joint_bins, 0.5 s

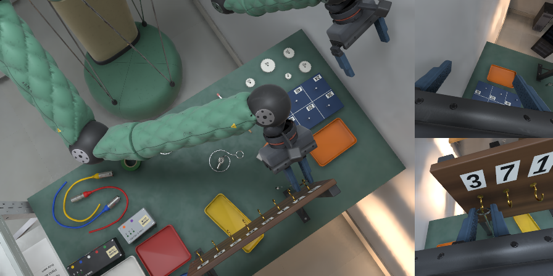R joints 49 7 -46 98 -3 -91 -131, 916 63 331, 82 -8 -57, -10 -100 0, 24. L joints 24 10 7 123 3 -99 -3, 782 387 332, 74 15 -66, 11 -99 -11, 110. Torso joints 840. Camera 818 -138 1142, -14 12 -98, 62 78 1

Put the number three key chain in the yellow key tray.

132 127 129 129 130 124 127 42 128 128 128 128 128 128 128 255 128
